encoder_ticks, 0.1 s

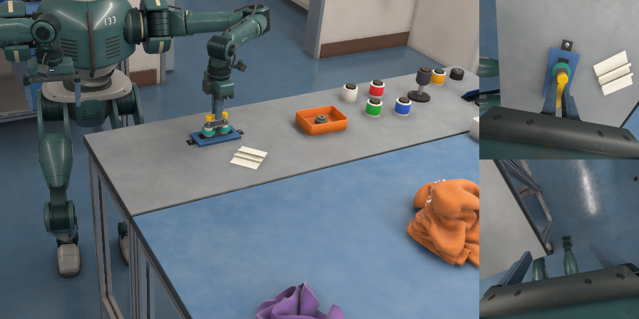R joints 112 38 -90 109 -69 97 -108, 397 -128 163, 0 0 -100, 0 -100 0, 110. L joints 115 71 -108 115 99 -92 -37, 393 328 82, 0 0 -100, 98 17 0, 11. Torso joints 258. Base. Camera 1921 -154 954, -79 29 -54, 30 95 7
3324,2482,1019,3289,1261,3147,821,110,3352,2859,824,3357,3179,1000,1625,11,258,0,0,2048

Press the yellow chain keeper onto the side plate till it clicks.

3324,2482,1019,3289,1261,3147,821,110,3342,2858,820,3364,3166,1010,1625,0,258,0,0,2048
